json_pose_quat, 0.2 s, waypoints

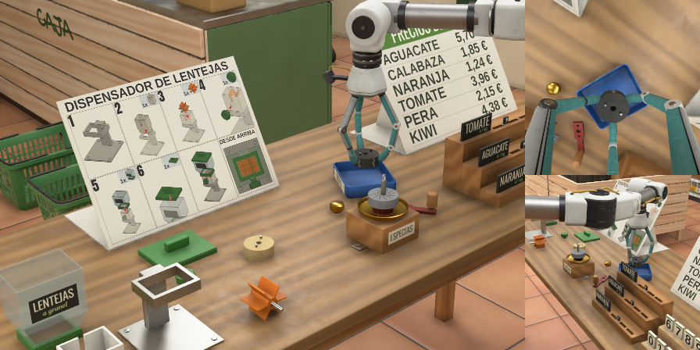R 689 -238 70, 0 0 -100, -11 -99 0, 52, tips 0 -31 198, 28 17 199, -28 17 199. Camera -355 1088 818, 65 -63 -43, -71 -71 -3
{"arm": {"position": [0.689, -0.238, 0.070], "rotation": [0.001, -0.999, 0.053, 0.000], "gripper": 0.052, "thumb": [0.000, -0.031, 0.198], "index": [0.028, 0.017, 0.199], "middle": [-0.028, 0.017, 0.199]}}

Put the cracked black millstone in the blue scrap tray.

{"arm": {"position": [0.690, -0.238, 0.065], "rotation": [0.000, -0.999, 0.053, -0.001], "gripper": 0.037, "thumb": [0.000, -0.013, 0.194], "index": [0.003, 0.001, 0.190], "middle": [-0.002, 0.004, 0.191]}}
